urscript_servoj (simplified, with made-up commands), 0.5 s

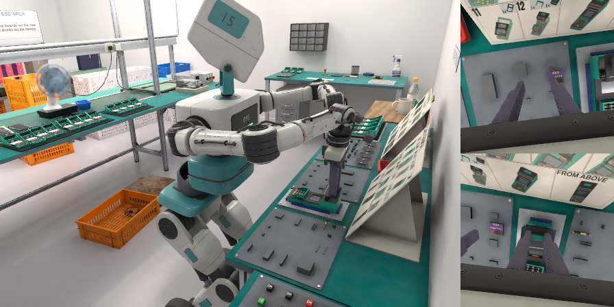R joints 101 16 -91 83 102 -88 69, 479 -10 837, 0 10 -99, -2 -99 -10, 27. L joints 100 42 -90 111 90 -90 68, 459 162 830, 17 0 -98, -1 -100 0, 52. Torso joints 193. Base. Camera 659 -983 1361, -47 79 -39, 87 50 -3
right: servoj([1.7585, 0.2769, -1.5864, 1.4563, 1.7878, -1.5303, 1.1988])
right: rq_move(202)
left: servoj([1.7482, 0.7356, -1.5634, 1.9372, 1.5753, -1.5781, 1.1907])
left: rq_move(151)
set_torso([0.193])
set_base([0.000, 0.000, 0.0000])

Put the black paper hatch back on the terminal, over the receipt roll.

right: servoj([1.7462, 0.2773, -1.5976, 1.4613, 1.7741, -1.5267, 1.1999])
right: rq_move(254)
set_base([0.000, 0.000, -0.0002])
